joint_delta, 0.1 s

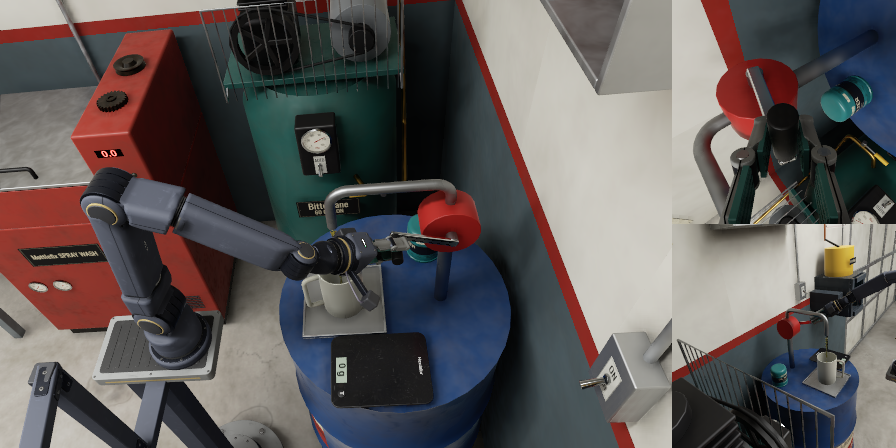R joints 12 3 4 120 -98 -33 3, 584 60 314, 73 45 -51, -58 0 -82, 21. Camera 535 -539 1073, -6 66 -75, 100 -1 -9

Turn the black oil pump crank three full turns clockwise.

R496524503396526498490490
